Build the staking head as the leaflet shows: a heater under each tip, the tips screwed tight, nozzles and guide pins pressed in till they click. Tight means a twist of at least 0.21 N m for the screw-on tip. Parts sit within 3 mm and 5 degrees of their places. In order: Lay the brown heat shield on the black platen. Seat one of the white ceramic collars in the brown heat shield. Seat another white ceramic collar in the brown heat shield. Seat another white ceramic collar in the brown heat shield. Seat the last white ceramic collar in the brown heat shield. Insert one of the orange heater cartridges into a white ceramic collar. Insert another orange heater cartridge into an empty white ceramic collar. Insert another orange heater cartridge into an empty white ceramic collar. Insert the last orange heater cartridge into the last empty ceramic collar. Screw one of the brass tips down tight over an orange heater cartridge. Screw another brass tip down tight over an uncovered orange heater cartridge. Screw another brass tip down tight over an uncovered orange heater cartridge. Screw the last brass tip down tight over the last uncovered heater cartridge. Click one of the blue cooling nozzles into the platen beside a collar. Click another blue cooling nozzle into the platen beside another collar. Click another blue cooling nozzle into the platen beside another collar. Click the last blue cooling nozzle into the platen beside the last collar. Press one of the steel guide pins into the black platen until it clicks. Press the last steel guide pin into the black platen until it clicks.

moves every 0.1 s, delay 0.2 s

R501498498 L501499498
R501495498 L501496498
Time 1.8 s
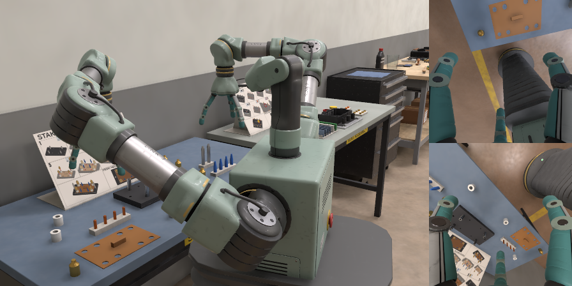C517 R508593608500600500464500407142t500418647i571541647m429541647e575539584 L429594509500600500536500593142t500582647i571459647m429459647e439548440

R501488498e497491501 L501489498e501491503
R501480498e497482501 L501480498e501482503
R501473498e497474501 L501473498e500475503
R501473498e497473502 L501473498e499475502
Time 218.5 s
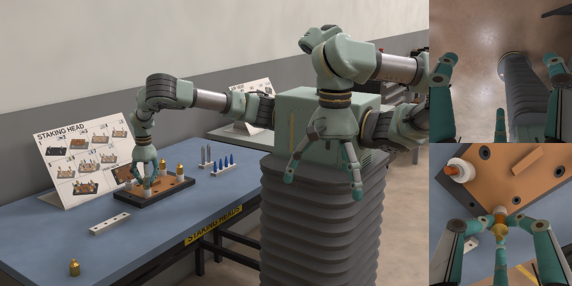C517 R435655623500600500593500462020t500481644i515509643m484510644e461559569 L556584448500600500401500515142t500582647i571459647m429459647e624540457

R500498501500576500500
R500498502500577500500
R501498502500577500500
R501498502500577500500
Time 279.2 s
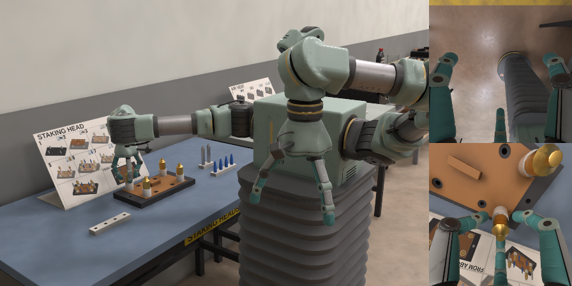C517 R415656639500600500441500419046t500469646i527515646m473516646e431588572 L537584424500600500401500515142t500582647i571459647m429459647e606540433

R501498500500423500500i496498500m504498500
R501498500500423500500t500504500m504498500
R501498500500423500500t500503499i496498499m504498499
R502498500500424500500t500509497i489493496m511493496
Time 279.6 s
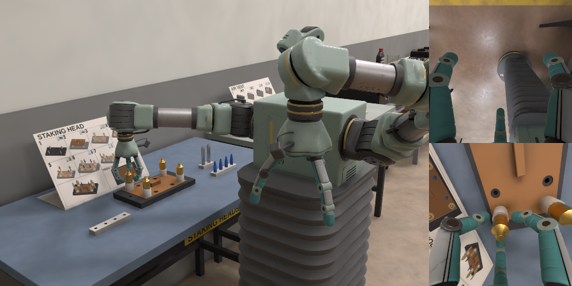C517 R415656639500600500524500403041t500472646i525514647m475515646e431578573 L537584424500600500401500515142t500582647i571459647m429459647e606540433

R501499500501424500500t500502499i497498499m502498499
R502499500501424500500t500505499i493496498m506496498
R501498500500424500500t500497502i502501502m498502502e508469517
R502498500500428500500t500506498i491495496m510495496
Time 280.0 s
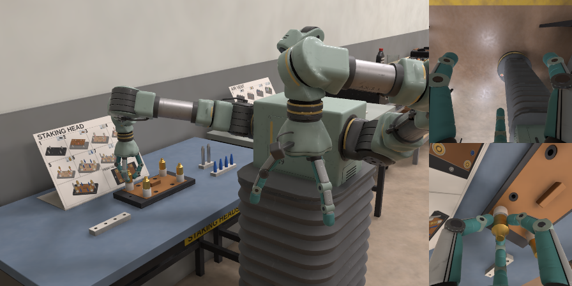C517 R415656639500600500590500456025t500478644i517510645m482510644e432568577 L537584424500600500401500515142t500582647i571459647m429459647e606540433

R501498500500450500500t500515493i481488488m520489489
R501498500500476500500t500520489i475484482m525486483
R501498500500497500500t500516492i479486486m521489487
R501498500500509500500t500511495i485490491m515492492
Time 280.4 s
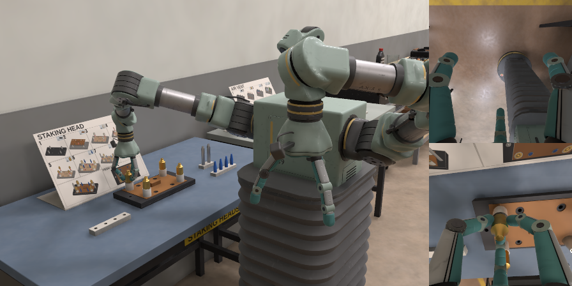C517 R416656639500600500594500533022t500480645i515510644m484509644e435559583 L537584425500600500401500515142t500582647i571459647m429459647e605540433

R501497500500530501500
R501498500500551501500t500513494i483489490m516490491
R500498500500567501500t500512495i484490491m514490492
R500498500500574500500t500513494i483489490m515489491
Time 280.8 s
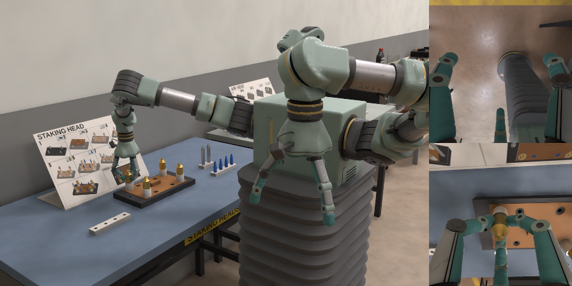C517 R416656639500600500596500528021t500480644i515510644m485510644e434559583 L537584424500600500401500515142t500582647i571459647m429459647e605540433

R500498500500576500500t500515492i480488487m518488488
R501498501500577500500t500517491i477486485m520486486
R501498501500577500500t500518490i476485483m521485484
R501498501500577501500m521485485
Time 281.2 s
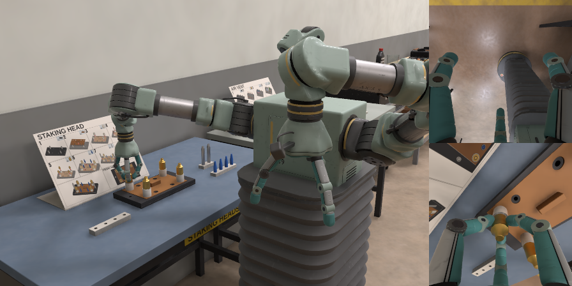C517 R415656638500600500588500452021t500481644i516510645m486510644e432569577 L537584424500600500401500515142t500582647i571459647m429459647e605540433

R501498501500577501500t500518491
R501498501500577501500
R502498501500577500500
R502498501500577500500
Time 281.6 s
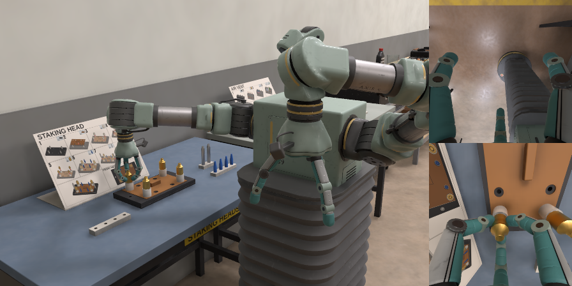C517 R415656638500600500520500402020t500481644i515510644m486509644e431579573 L537584424500600500401500515142t500582647i571459647m429459647e606540433

R502498501500577500500
R502498501500577500500
R503498501500577500500
R503498501500577501500
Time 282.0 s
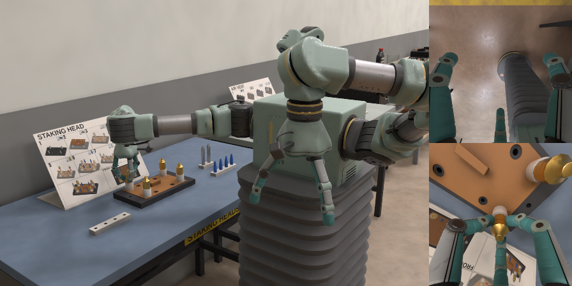C517 R415656638500600501430501429020t500481644i515509644m486509644e431592571 L537584424500600500401500515142t500582647i571459647m429459647e606540433

R503498501500577501500
R503498501500577501500i477486484m520484485e504526502
R503498500500577500500
R503498500500577500500
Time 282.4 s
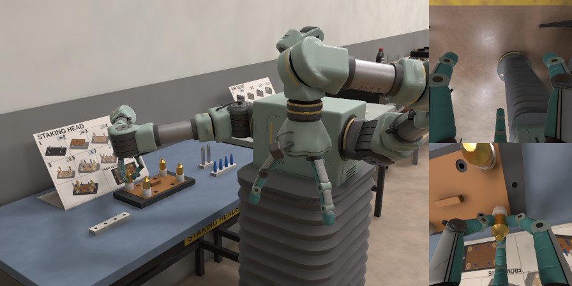C517 R415656639500600501400500508020t500481644i515510644m486509644e432602571 L537584425500600500401500515142t500582647i571459647m429459647e606540433

R503498500500576501500
R503498499500576501500
R502498499500577501500
R502498499499577501500
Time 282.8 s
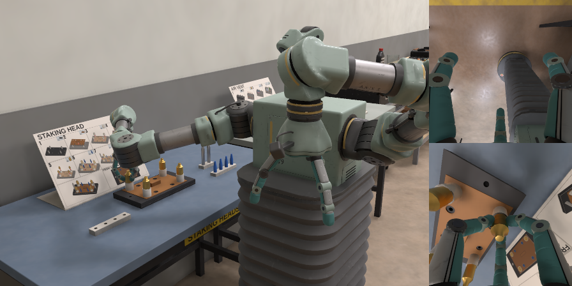C517 R415656639501600500433500575020t500481644i515510644m486509644e434608573 L537584425500600500401500515142t500582647i571459647m429459647e606540433

R502498499499577501500
R502498499500573501500
R501498499500553500500
hold
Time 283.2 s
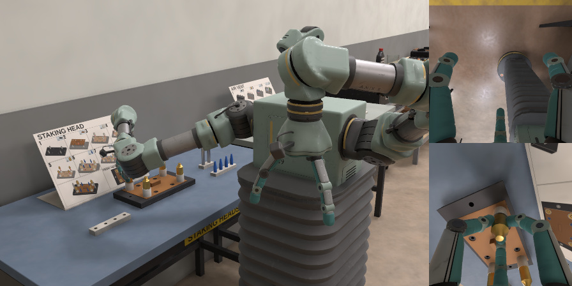C517 R415656639500600500524500597020t500481644i515510644m486509644e437619576 L537584425500600500401500515142t500582647i571459647m429459647e606540433

hold
hold
hold
hold
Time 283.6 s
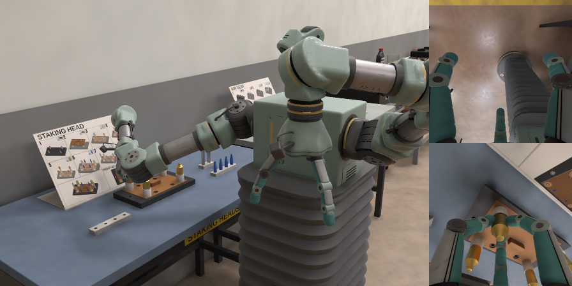C517 R415656639500600500557500582020t500481644i515510644m486509644e438621578 L537584425500600500401500515142t500582647i571459647m429459647e606540433

R501498500500500500500
Ri477485484m519483485
hold
hold
R501498499500496500500t500511495i485491492m512489492
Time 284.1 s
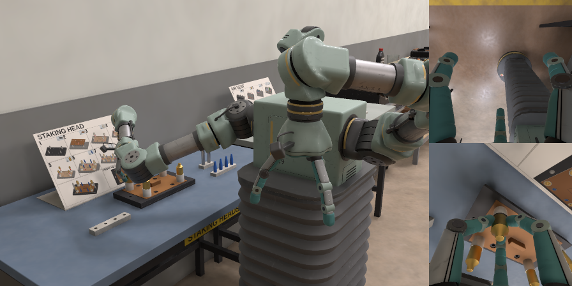C517 R416656639500600500557500582020t500481644i515510644m486509644e438621578 L537584424500600500401500515142t500582647i571459647m429459647e605540433

R501497499500493501500t500502499i497498499m502498499
R500497499500491501500t500499500i501500500m499501500
R501498499500487500500t500498500i502501500m498501500
R501498499500469500500t500497500i503501500m498501500
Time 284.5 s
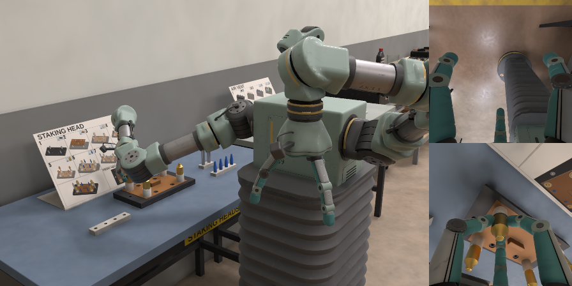C517 R415656639500600500554500584023t500480645i516511645m484510644e438621578 L537584425500600500401500515142t500582647i571459647m429459647e605540433

R501498500500449500500t500493500i506502500m494503500
R501498500500433500500t500493501i508503501m492504501
R502498501500427500500t500495501i507503501
R502499501500424500500t500497501m495503501
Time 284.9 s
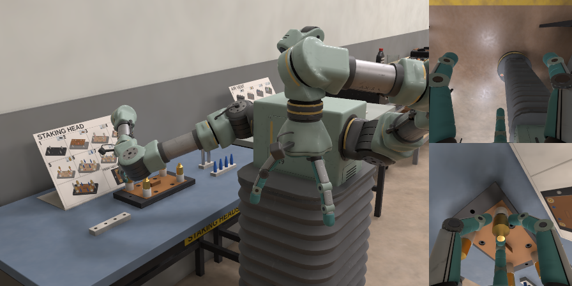C517 R415656638500600500519500598033t500474645i520513645m480512645e437619576 L537584424500600500401500515142t500582647i571459647m429459647e605540433

R501498501500424500500t500498501m497502501
R501498500500424500500
R501498500500424500500i501500501
R501498500500424500500
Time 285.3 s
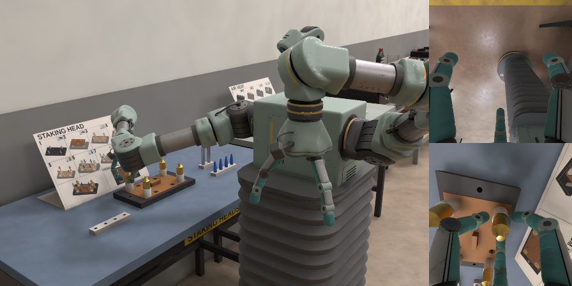C517 R415656639500600500430500572045t500470646i526515646m474515646e434608573 L537584424500600500401500515142t500582647i571459647m429459647e606540433

R502498500500423500500e495470495
R502498500501423500500
R502498500501424500500
R501499500501424500500
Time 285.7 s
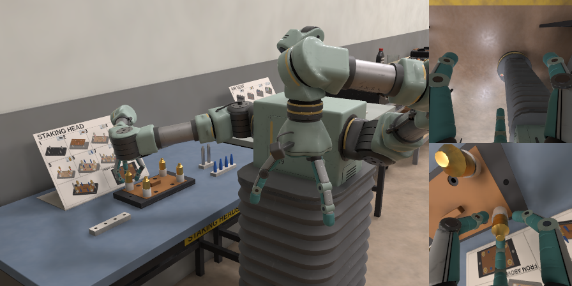C517 R415656639500600499400500503045t500469646i527515647m473516646e432601572 L537584424500600500401500515142t500582647i571459647m429459647e606540433

R501498500500424500500
R501498500500423499500
R501498500500423499500
R501498500500423500500
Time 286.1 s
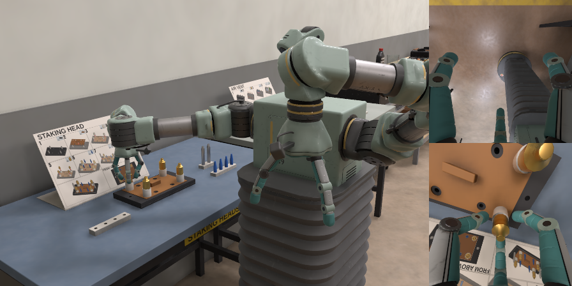C517 R415656639500600500441500419045t500469646i527515647m473516646e431589572 L537584424500600500401500515142t500582647i571459647m429459647e606540433

R502499500500424500500t500504500i496498499m502498500e501468504
R502498500500424500500m503498500
R502498500500424500500t500504500i497498500m503498501
R501498500500424500500i497498500m502499500
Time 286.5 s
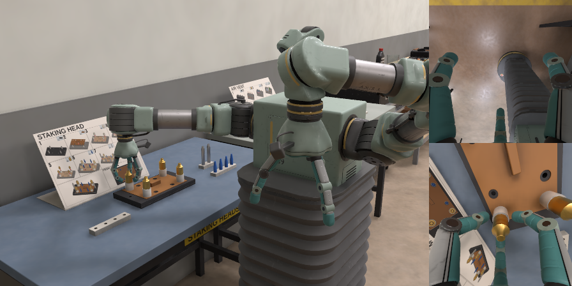C517 R415656639500600500524500403040t500472646i524514646m475514646e431578574 L537584424500600500401500515142t500582647i571459647m429459647e606540433

R501498500500424500500t500508497i490494496m509495496
R501499499500424500500t500500501i499500500m501499500
R501498500500423500500t500502501i499499501m501499501
R502498500500423500500t500502501i503502502m501500502
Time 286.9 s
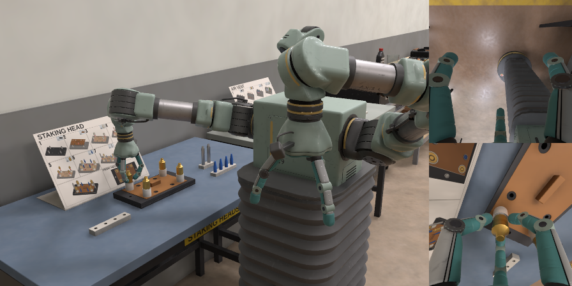C517 R415656639500600500590500456028t500478645i518511645m480511645e432568577 L537584424500600500401500515142t500582647i571459647m429459647e606540433

R502498500500428501500t500505500i502501501m503499501
R501498500500451501500t500505500m504498500
R501498500500477500500t500500501m504497500
R502499500500497500500t500499500m504497500
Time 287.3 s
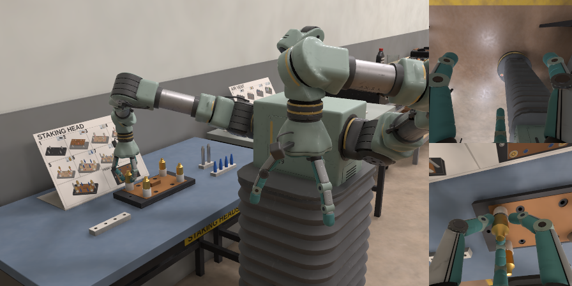C517 R415656639500600500594500533028t500480647i521512647m482511647e435559583 L537584425500600500401500515142t500582647i571459647m429459647e606540433

R502499500500509500500t500506497i494496497m506497497
R502499500500527500500t500515493i484491493m514492492
R501499500500545500500
R501498501500559500500t500514494m513491492
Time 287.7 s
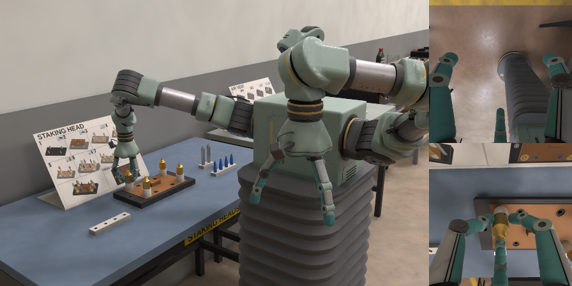C517 R415656638500600500595500533024t500480647i518510645m484510646e435559583 L537584424500600500401500515142t500582647i571459647m429459647e606540433

R502498500500565500500t500516493i485493492m515489490
R502498500500567500500t500518491i482491490m518487488
R502498500500567500500t500520490i479489488m521485486
R502498500500567500500t500522488i477488485m523483483
